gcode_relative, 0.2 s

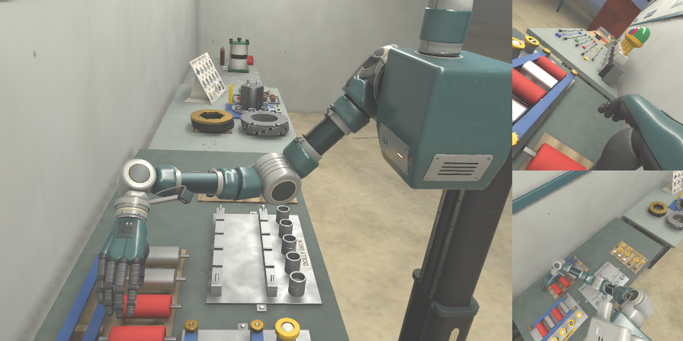R 584 93 151, 1 27 -96, 1 96 27, 96, tips 15 -12 123, 21 106 124, 4 106 125, -13 107 122, -28 104 102. Base. Camera 436 699 693, -10 -90 -42, -100 8 5

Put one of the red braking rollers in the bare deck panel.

G91 G1 X-0.4 Y-0.9 Z-7.5
M100 (thumb) 0.1 4.9 1.0
M100 (index) 0.0 -4.9 1.0
M100 (middle) 0.0 -5.9 0.0
M100 (ring) 0.0 -5.9 0.0
M100 (little) 0.0 -3.9 2.0
